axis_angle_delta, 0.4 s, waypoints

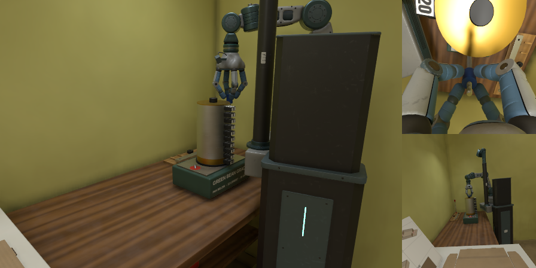R 126 340 338, 0 0 -100, 79 61 0, 29, tips 0 -24 157, 24 0 157, 0 24 157, -24 0 157. Base. Camera -922 -41 478, 87 42 -26, 43 -90 0

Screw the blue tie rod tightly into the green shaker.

position: 0.0 0.0 0.2; rotation: 0.00 -0.01 1.00 51.0; gripper: 3.0; thumb: 0.0 -0.1 0.0; index: 0.0 0.0 0.0; ring: -0.1 0.0 0.0
base: 0.0 0.0 0.0
